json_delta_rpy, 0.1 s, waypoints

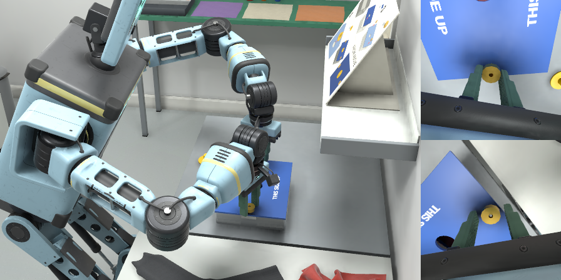R 522 -138 91, 0 -1 -100, -50 -86 0, 43. L 537 95 98, 0 -1 -100, -93 37 0, 28. Base. Camera 597 -1306 1041, -13 84 -53, 99 13 -2

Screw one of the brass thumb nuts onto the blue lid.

{"right": {"position": {"x": 0.7, "y": -0.7, "z": 0.1}, "rotation": {"roll": 0.0, "pitch": 0.0, "yaw": 45.8}}, "left": {"position": {"x": 0.2, "y": -0.1, "z": -0.4}, "rotation": {"roll": -0.1, "pitch": -0.1, "yaw": 0.0}, "grip": 0.20}, "base": {"forward": -0.1, "left": 0.1, "turn_left": 0.0}}
